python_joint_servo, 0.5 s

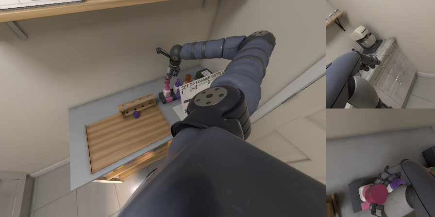R joints 52 96 -71 102 69 -59 92, 417 -562 207, 9 34 -94, 30 -90 -30, 33, tips 15 22 124, 24 69 125, 7 70 125, -10 43 56, -22 42 51. L joints 47 110 -46 141 44 -56 78, 429 420 391, 32 11 -94, -88 -32 -34, 96, tips 15 12 123, 21 -106 124, 4 -106 125, -13 -107 122, -28 -104 102. Torso joints 855. Base. Head -54 55. Camera 92 -58 705, 34 -46 -82, -81 -59 0
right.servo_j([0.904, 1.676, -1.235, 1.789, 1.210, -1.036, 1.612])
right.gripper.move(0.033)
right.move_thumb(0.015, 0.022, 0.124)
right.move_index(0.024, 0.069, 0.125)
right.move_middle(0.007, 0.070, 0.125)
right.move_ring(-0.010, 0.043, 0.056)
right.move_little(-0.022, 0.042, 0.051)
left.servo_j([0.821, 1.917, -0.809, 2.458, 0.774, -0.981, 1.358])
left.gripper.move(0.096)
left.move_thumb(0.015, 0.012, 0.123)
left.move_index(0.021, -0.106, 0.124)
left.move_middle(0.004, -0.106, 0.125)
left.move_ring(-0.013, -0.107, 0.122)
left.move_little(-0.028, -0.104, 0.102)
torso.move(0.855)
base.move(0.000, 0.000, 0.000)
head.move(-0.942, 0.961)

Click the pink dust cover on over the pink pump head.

right.servo_j([0.895, 1.677, -1.242, 1.786, 1.198, -1.008, 1.624])
right.gripper.move(0.017)
right.move_thumb(0.018, 0.054, 0.113)
right.move_index(0.022, 0.053, 0.120)
right.move_middle(0.006, 0.055, 0.119)
right.move_little(-0.021, 0.041, 0.051)
left.servo_j([0.819, 1.909, -0.802, 2.458, 0.775, -0.992, 1.356])
head.move(-0.941, 0.961)
